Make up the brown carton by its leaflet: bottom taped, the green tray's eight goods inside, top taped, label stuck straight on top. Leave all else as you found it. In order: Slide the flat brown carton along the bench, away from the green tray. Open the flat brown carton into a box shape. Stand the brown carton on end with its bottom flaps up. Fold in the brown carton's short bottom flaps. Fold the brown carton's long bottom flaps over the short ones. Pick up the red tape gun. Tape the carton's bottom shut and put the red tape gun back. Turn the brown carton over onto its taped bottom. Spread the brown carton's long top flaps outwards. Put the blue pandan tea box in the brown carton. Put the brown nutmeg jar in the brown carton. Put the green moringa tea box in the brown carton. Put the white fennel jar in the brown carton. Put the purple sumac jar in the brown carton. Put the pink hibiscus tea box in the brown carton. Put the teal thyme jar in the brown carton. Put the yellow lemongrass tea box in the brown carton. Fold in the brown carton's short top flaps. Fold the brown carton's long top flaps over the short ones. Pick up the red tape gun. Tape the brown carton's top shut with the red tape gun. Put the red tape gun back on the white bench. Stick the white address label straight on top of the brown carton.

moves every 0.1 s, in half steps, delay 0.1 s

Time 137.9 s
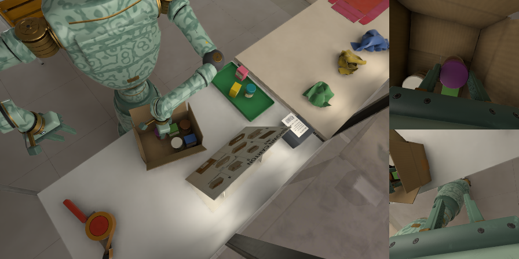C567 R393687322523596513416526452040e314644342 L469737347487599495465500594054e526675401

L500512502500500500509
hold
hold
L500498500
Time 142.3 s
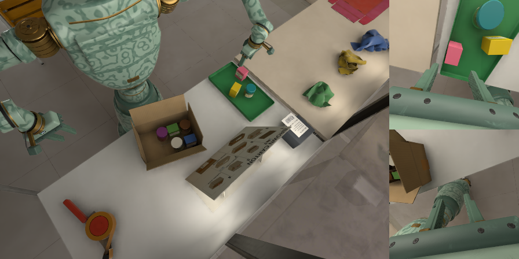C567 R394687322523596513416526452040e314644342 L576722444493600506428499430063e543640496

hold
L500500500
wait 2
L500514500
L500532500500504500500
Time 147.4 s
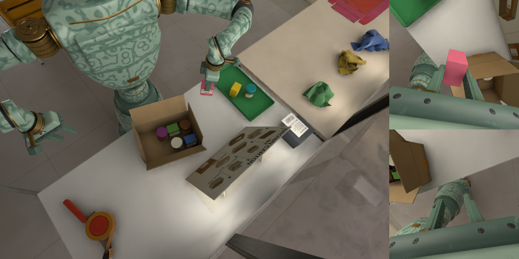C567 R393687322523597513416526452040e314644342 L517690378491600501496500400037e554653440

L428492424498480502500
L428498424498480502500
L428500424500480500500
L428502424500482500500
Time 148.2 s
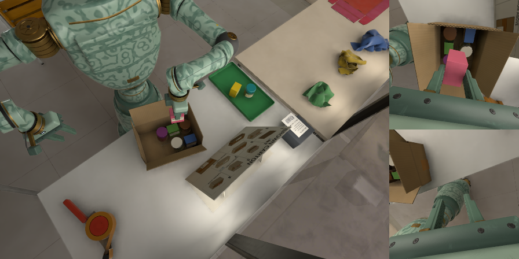C567 R393687322523597513416526452040e314644342 L485690344491600499525501403037e533655400

L432510426498484500500
L446536439498486500500
L463564456498490500500e457528475
L483588475e478542495
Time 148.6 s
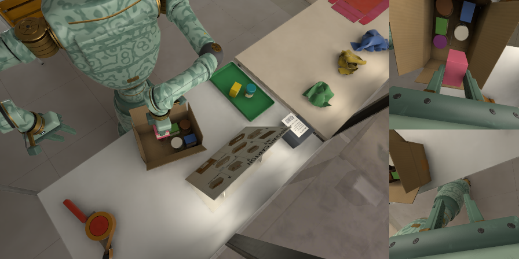C567 R393688322523597513416526452040e314644342 L473698330492600498535501406037e519657389

L499600488498498502500
L504598494e497552512
L506590496e497540510
L508580498e495536510
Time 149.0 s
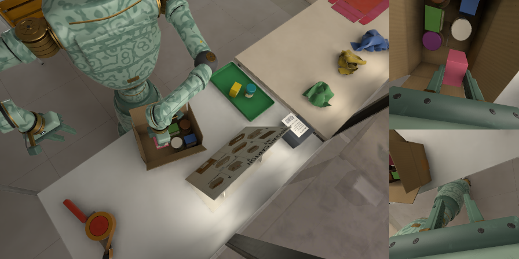C567 R393687322523597513416526452040e314644342 L473719328492600497536501407037e517667390

L508570500
L510562503
L514554505
L512546505
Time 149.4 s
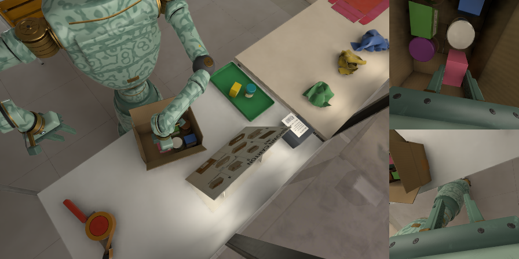C567 R393687322523596513416526452040e314644342 L475733329491600497536500407037e516674393

L508538502
L504530502
L500524502500500500509
L500512502
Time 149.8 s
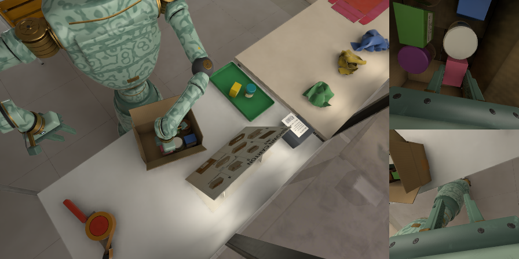C567 R393687322523596513416526452040e314644342 L476740329491600497536500407046e515678394

hold
hold
hold
hold
L500484500
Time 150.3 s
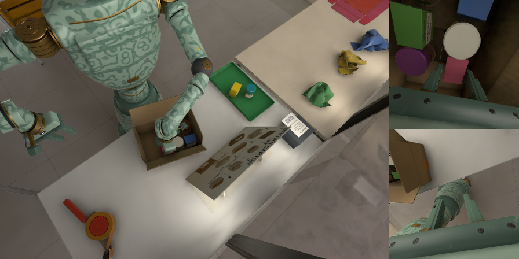C567 R393687322523596513416526452040e314644342 L476741329491600497536500407046e515678394

L498464500
L496438502
L496418502
L494404502
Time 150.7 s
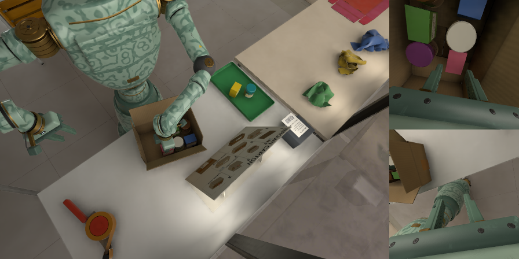C567 R393687322523596513416526452040e314644342 L475728329492600497536500407046e518672393

L490398505500500500500
L493396510
L505404516500502500508
L534430532
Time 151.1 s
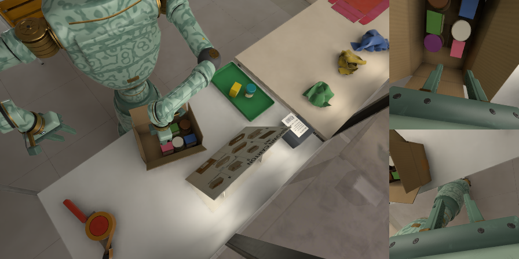C567 R393687322523596513416526452040e314644342 L475706331492600496535499406054e522659391

L563460550502502500508
L581484561500502502500
L584496563500502502507
L584500563
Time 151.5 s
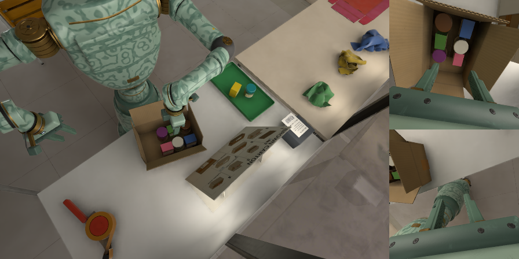C567 R394687322523596513416526452040e314644342 L488701341491599496534499406069e533656400

L584502563502502500506
L584504563
L586508563500502500503e545506587
L586510563500502502500
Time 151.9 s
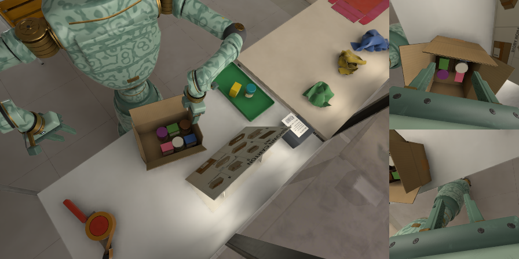C567 R393687322523596513416526452040e314644342 L506701355490599496533499406078e545656417

L584514563502502502500
L583518561502502500500
L581522561500502500500
L581522561500502500500
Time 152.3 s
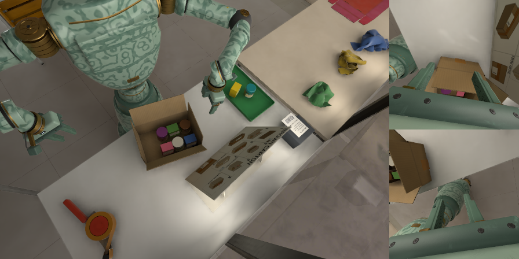C567 R393687322523596513416526452040e314644342 L525704368489599496531500405078e553657437

L583524561
L583524559500502500500
L581522559
L581522561500502500500
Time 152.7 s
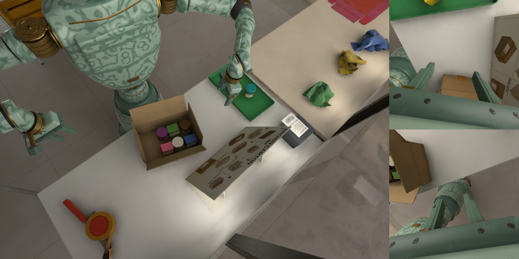C567 R393687322523596513416526452040e314644342 L543710381488599496530500405078e555656454

L581524561
L581524561502502500500
L583522561
L583522561500502500500
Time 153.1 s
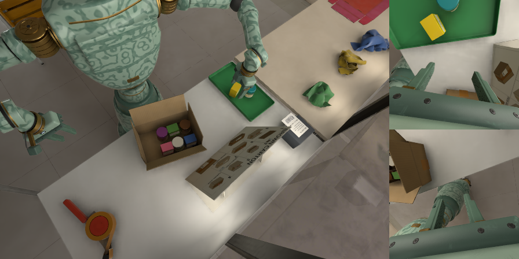C567 R393687322523596513416526452040e314644342 L560715395487599497529500404078e554654467

L581522559
L579524559500502500500
L573522554
L556516543500502500500
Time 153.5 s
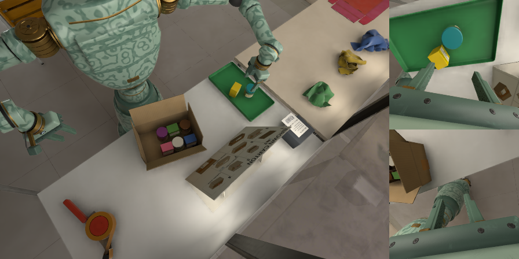C567 R393687322523596513416526452040e314644342 L580721409486599496527500404078e553653473

L536508528
L517504513
hold
hold
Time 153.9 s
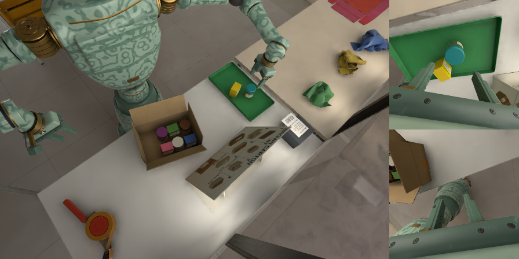C567 R393687322523596513416526452040e314644342 L585722413486599496526500404078e553653474

hold
hold
L500514502
L500532504
L498548506
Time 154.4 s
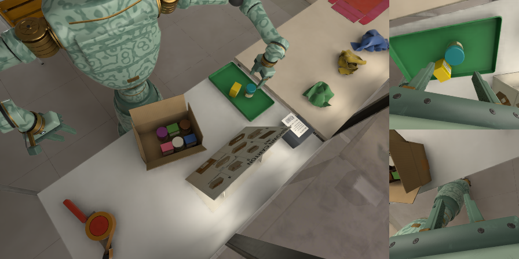C567 R393687322523596513416526452040e314644342 L585725413486599496526500404078e553654473

L500556506500500500497
L500554504
L500548502500500498497
L498540500
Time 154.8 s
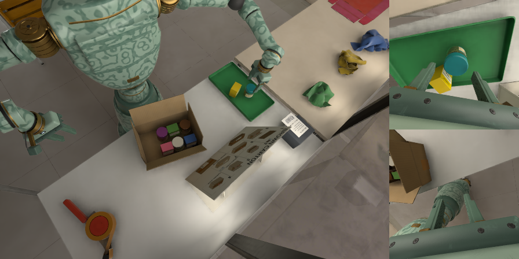C567 R394687322523596513416526452040e314644342 L585736414486599497526500404072e553658471

L498532500500500500497
L500516500
L502504500500500500497
hold
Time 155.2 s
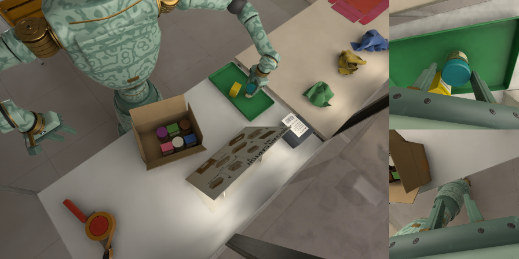C567 R394687322523597513416526452040e314644342 L585742414486599497526500404069e553660470

L498498500500500500497
hold
L500500502500500500497
hold
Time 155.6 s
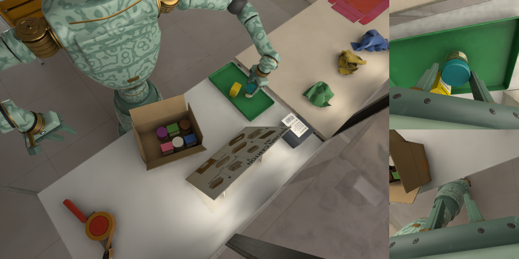C567 R393687322523596513416526452040e314644342 L584742414486599497526500404060e553660470

L500500500500500500497
L500498500
L500498500498500500497
hold
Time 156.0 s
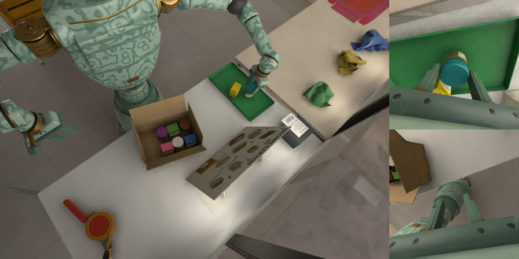C567 R393687322523596513416526452040e314644342 L585742414486599497526500404054e553660470

L498500502500500500497
hold
hold
L500500500500500500496
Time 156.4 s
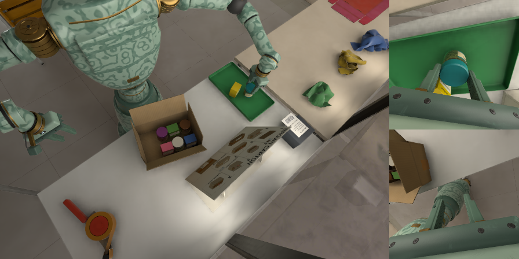C567 R393687322523596513416526452040e314644342 L584742414486599496526500404053e552660470

L500500500500500500509
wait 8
L500484500
L500462500
L500434502
L498412500
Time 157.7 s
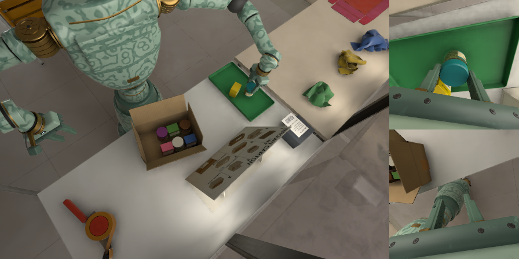C567 R394687322523597513416526452040e314644342 L585736414486599496526500403053e553656472

L492400496
L481402487
L456420469500498500500
L431442452
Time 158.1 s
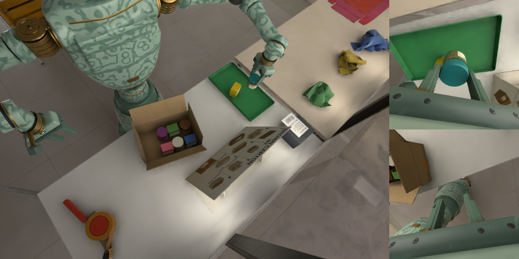C567 R394687322523597513416526452040e314644342 L582716412487599496527500404053e552651476

L419456443500498502500
L415462439500498502500e508496472
L413466439
L413466441500498502500
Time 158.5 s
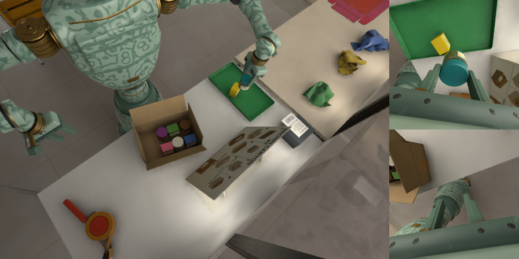C567 R393687322523597513416526452040e314644342 L566707401487599496528500404053e553650473

L415466441
L415464439498498500500
L413466439500498500500
L413466441500498502500
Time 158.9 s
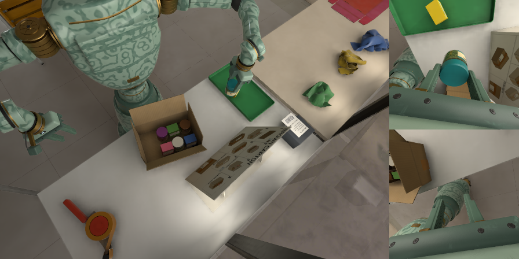C567 R394687322523597513416526452040e314644342 L545699386487599496530500405053e555652458

L415466441500498502500
L415466441
L413470441498498500500
L413476439498496502500
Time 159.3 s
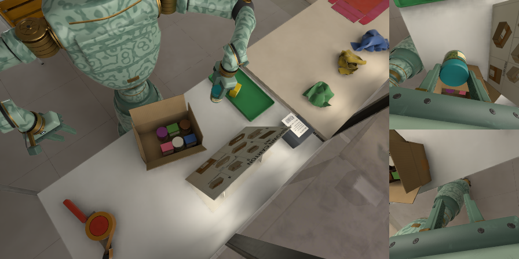C567 R394687322523597513416526452040e314644342 L529693374487599496531500405053e555652445

L413484439
L411492439
L411498439500498500500
L412500437
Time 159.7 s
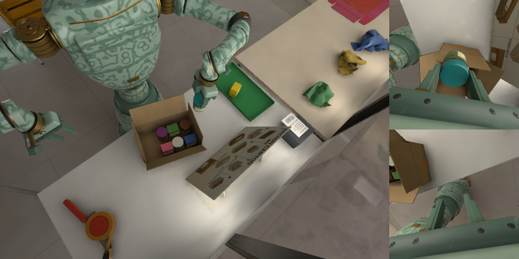C567 R394687322523597513416526452040e314644342 L510689360487599496533500405053e550653425

L412502437
L411504439
L411504439498498502500
L412504437
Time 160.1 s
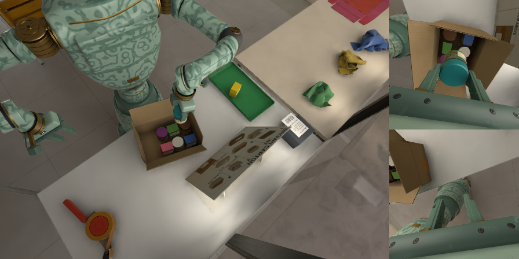C567 R393687322523597513416526452040e314644342 L488690345487599496534501406053e535653402

L412504437498498500500
L413506439
L421524443
L435548452498498502500
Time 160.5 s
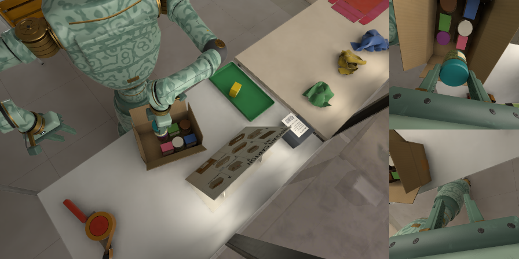C567 R393687322523597513416526452040e314644342 L471691333487599496535500406053e522653390

L458576469
L479596483
L492602492
L496598494
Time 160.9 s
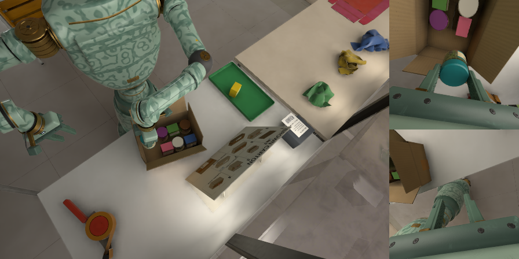C567 R393687322523597513416526452040e314644342 L460706325487599495536500407053e511661385

L500588494
L504578496
L504568498
L502558500e492520506
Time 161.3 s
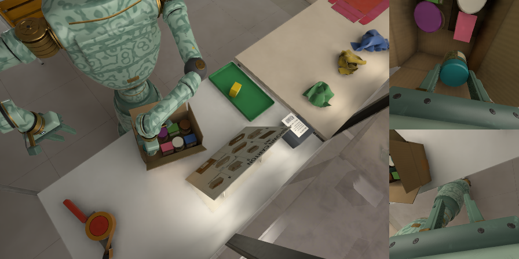C567 R393687322523596513416526452040e314644342 L460728324486599495536500407053e507674387

L500548500
L500540502
L502534502
L502524500500500500510
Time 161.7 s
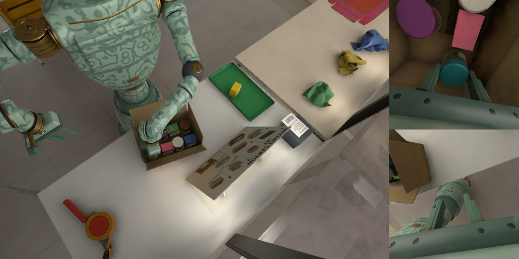C567 R393687322523596513416526452040e314644342 L460738324487599495536500407053e505677388

L500512500500500500509
hold
hold
hold
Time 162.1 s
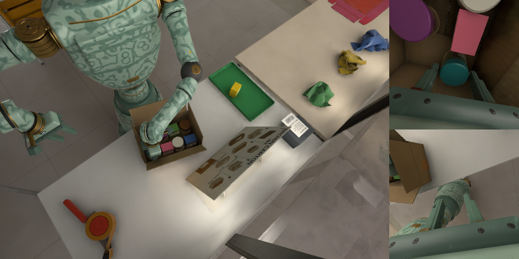C567 R393687322523596513416526452040e314644342 L460741324487599495536500407062e504678388

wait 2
L500482502
L500460502
L502432504
L506412506
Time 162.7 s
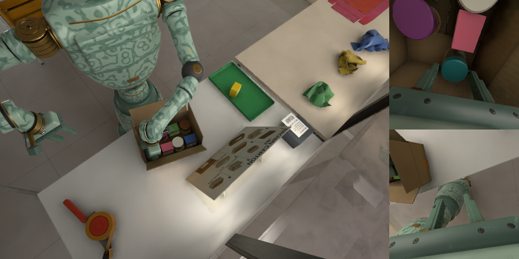C567 R393687322523596513416526452040e314644342 L460737324487599495536500407062e505676388

L508400508
L509394513
L517396519
L528406528502496500500
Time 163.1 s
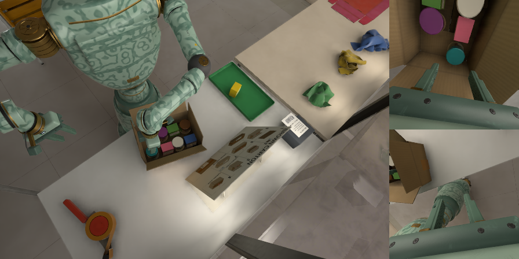C567 R393687322523596513416526452040e314644342 L462716325487599494536499407062e512665387

L551436547502492500500
L572468562500488500500
L584488571500486500500
L584498573502486500500
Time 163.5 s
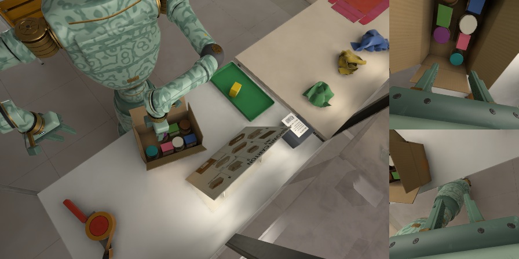C567 R393687322523596513416526452040e314644342 L474701337487599493542499409062e530658397

L584500573502486500500
L584502573502486500500
L584502573502486500500
L586502573502486500500
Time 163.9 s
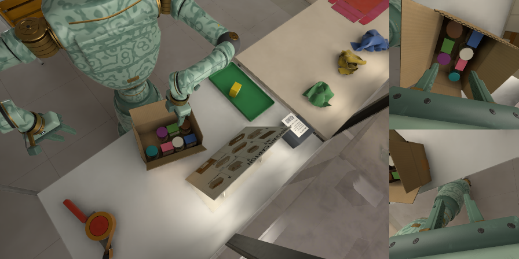C567 R393687322523596513416526452040e314644342 L492701352488599492551499414062e544659416

L586506573502484500500
L584510573502484500500
L582516571502486498500
L584520571502486498500
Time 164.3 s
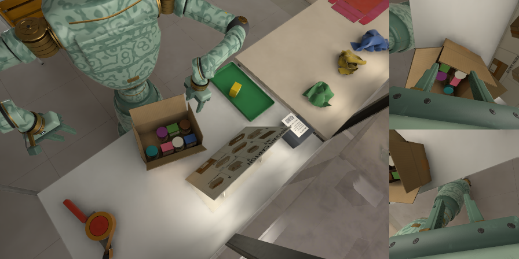C567 R393687322523596513416526452040e314644342 L511702368488599491561500421062e553659438

L582526571502486500500
L580528571500486500500
L580530569500486500500
L580530569502486500500
